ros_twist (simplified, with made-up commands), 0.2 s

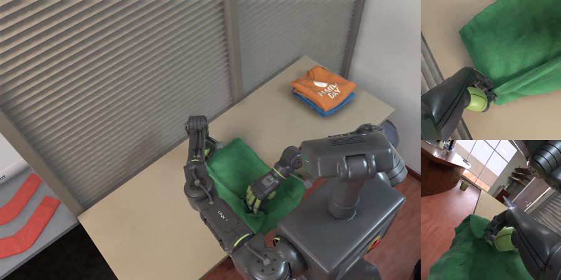R 298 21 44, -1 42 -91, 9 90 42, 0, tips 17 46 122, 23 58 125, 4 53 124, -13 51 122, -27 53 110. L 593 47 33, 0 58 -82, -13 81 57, 0, tips 17 -44 122, 22 -59 125, 4 -58 125, -13 -53 122, -28 -56 109. Base. Camera -174 439 1290, 52 -31 -79, -63 -77 -12

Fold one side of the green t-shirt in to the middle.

right_twist: {linear: {x: 0.000, y: 0.007, z: 0.000}, angular: {x: 0.00, y: 0.00, z: 0.00}}
right_gripper: {position: 0.000}
right_thumb: {thumb_x: 0.000, thumb_y: 0.000, thumb_z: 0.000}
right_index: {index_x: 0.000, index_y: 0.000, index_z: 0.000}
right_middle: {middle_x: 0.000, middle_y: 0.000, middle_z: 0.000}
right_ring: {ring_x: 0.000, ring_y: 0.000, ring_z: 0.000}
right_little: {little_x: 0.000, little_y: 0.000, little_z: 0.000}
left_twist: {linear: {x: -0.003, y: 0.010, z: 0.004}, angular: {x: 0.00, y: 0.00, z: 0.00}}
left_gripper: {position: 0.000}
left_thumb: {thumb_x: 0.000, thumb_y: 0.000, thumb_z: 0.000}
left_index: {index_x: 0.000, index_y: 0.000, index_z: 0.000}
left_middle: {middle_x: 0.000, middle_y: 0.000, middle_z: 0.000}
left_ring: {ring_x: 0.000, ring_y: 0.000, ring_z: 0.000}
left_little: {little_x: 0.000, little_y: 0.000, little_z: 0.000}
cmd_vel: {linear: {x: 0.000, y: 0.000}, angular: {z: 0.00}}
